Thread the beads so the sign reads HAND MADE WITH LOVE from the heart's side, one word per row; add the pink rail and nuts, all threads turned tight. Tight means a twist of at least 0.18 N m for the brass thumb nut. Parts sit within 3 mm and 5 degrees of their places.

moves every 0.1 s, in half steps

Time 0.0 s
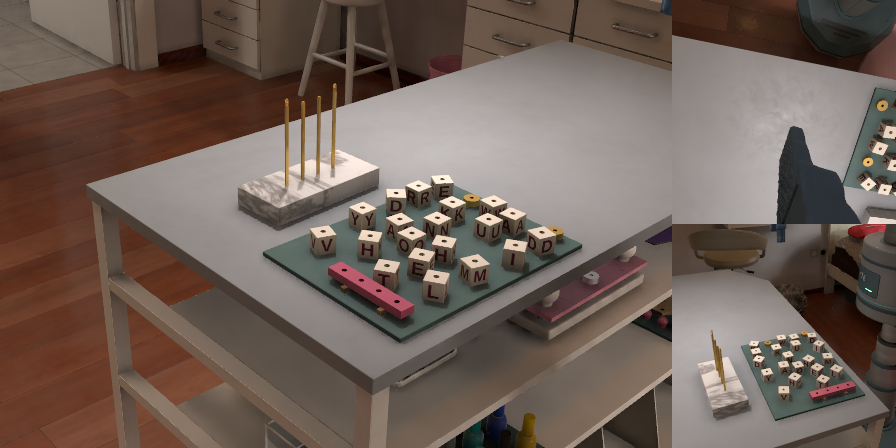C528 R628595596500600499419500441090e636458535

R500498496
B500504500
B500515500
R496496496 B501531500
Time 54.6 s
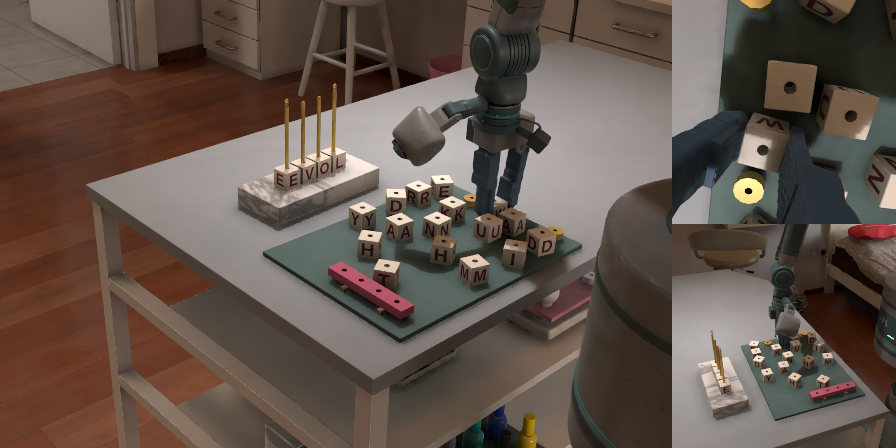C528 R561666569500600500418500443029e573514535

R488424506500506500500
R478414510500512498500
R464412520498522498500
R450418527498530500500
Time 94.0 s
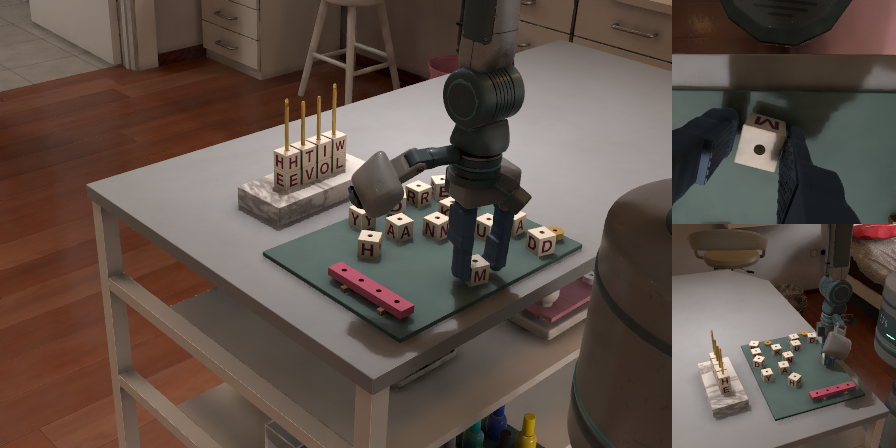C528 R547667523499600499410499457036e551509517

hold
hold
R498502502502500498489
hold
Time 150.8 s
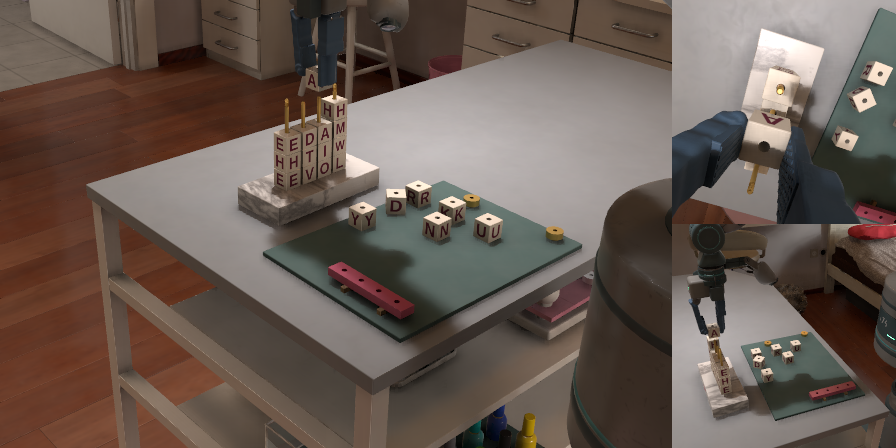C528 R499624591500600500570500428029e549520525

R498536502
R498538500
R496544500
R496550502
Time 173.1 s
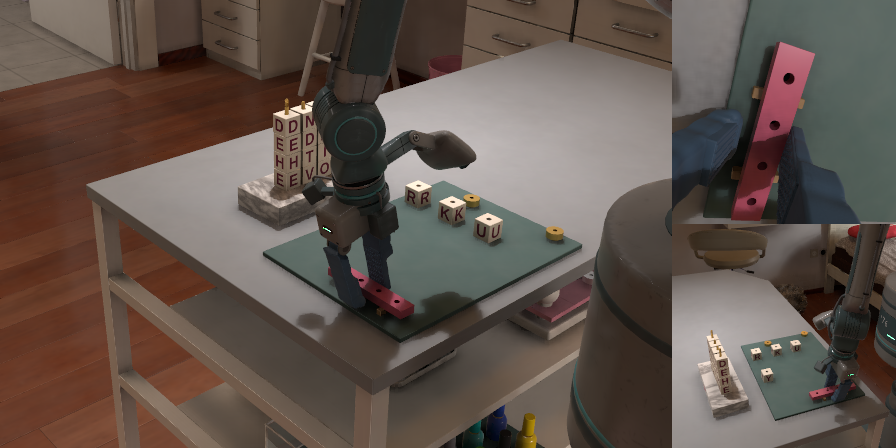C528 R518667515518597516573476564033e528515493

hold
R496502502500500500485
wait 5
R496502500500500500494
hold
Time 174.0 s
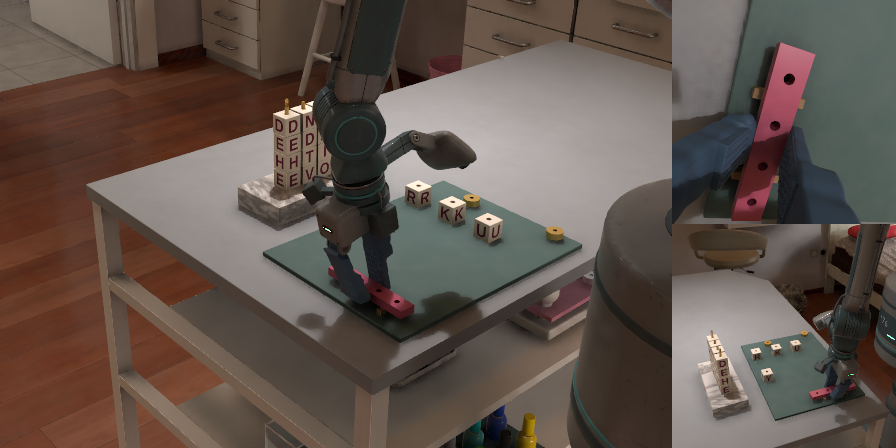C528 R518667515518597516573476564023e528515493

hold
hold
R496478502
R496450504
R494422512500506500500
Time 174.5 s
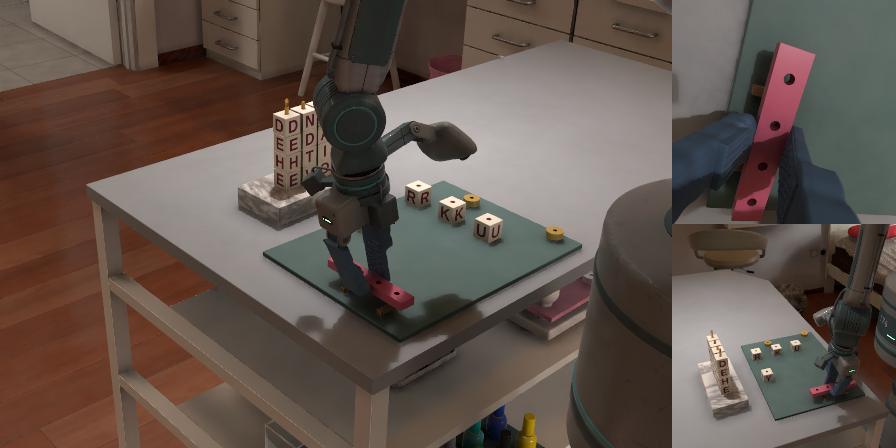C528 R518662515518597516573476564023e530511492

R492412524500514498500
R488412544500526498500
R483420560500536498500
R479430578500544498500
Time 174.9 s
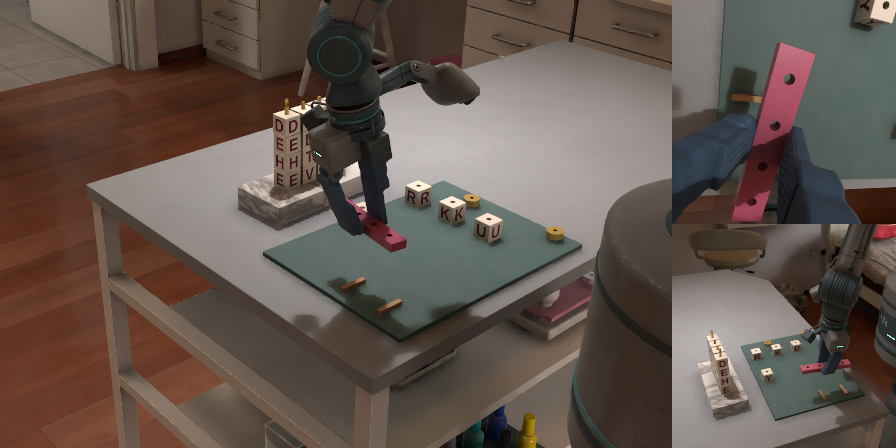C528 R516644522520597513583476551023e540500492

R475440588500552498500
R473452596500558500500
R473462602500560500500
R471468604500562500500
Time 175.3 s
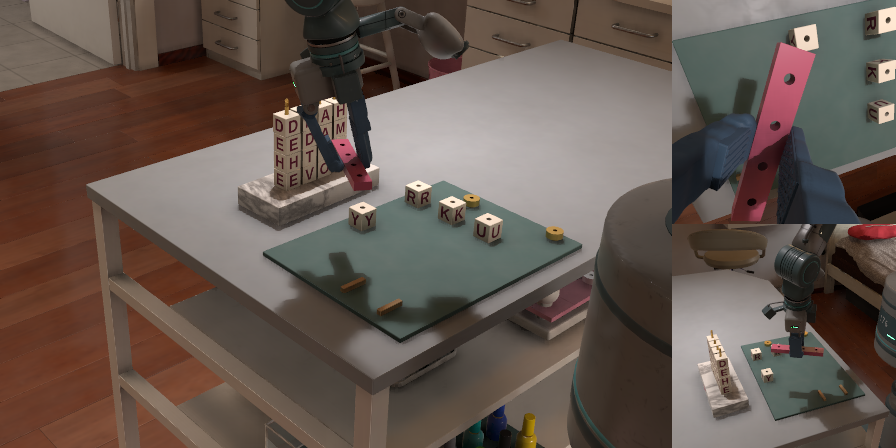C528 R511632541524597504596476515023e544502501

R471472606500562500500
R469474606500562500500
R471476606502562500500
R469478604502564500500
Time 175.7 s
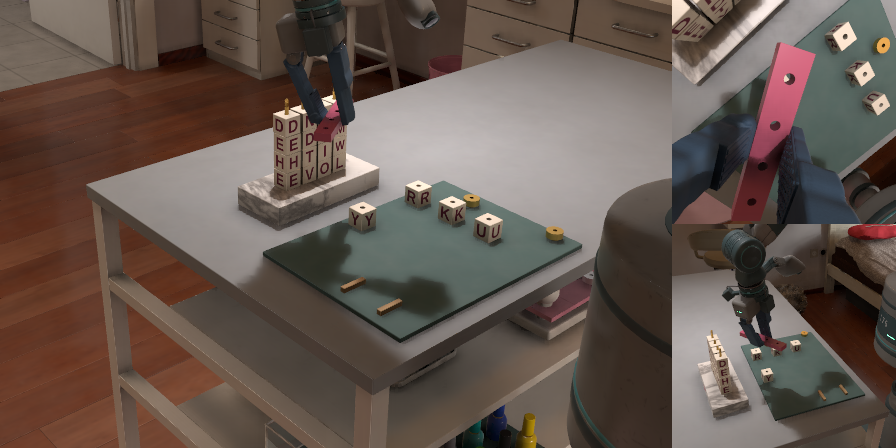C528 R505626562524597493593475472023e544512514

R469480602502562500500
R473486594500556502500
R475492582500548502500
R481504560502534502500
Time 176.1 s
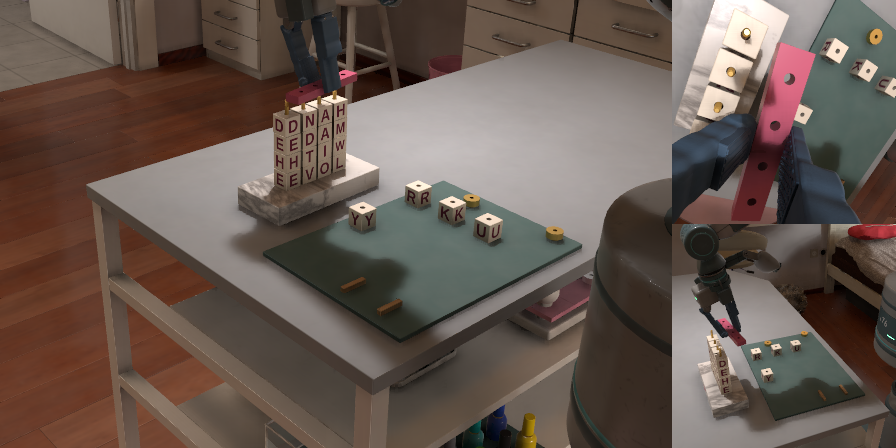C528 R500622581519597484574475438023e544527526

R486512538502522500500
R490512518
hold
hold
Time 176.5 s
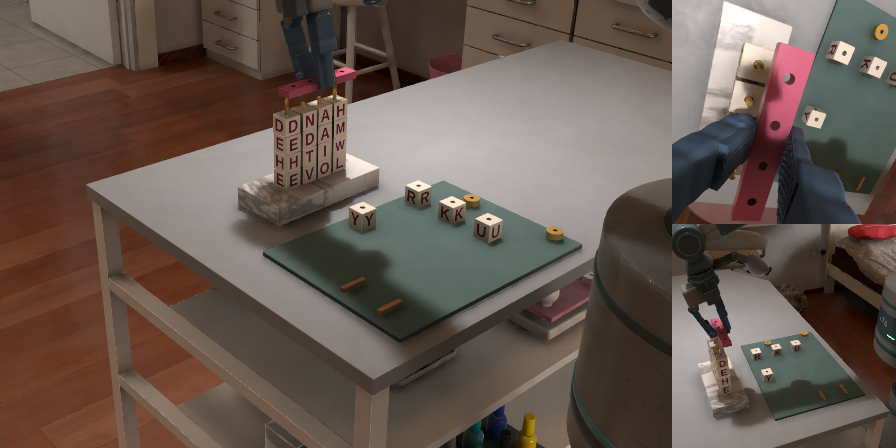C528 R499623586517597483568476430023e543533529

hold
R488506512
R480508520
R480516520
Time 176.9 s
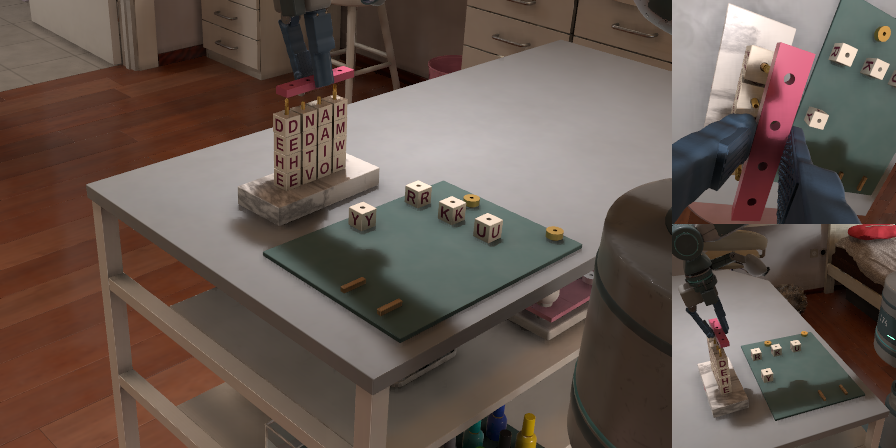C528 R497623587517597483568476431023e543537530

R486520512
R492516506
hold
hold
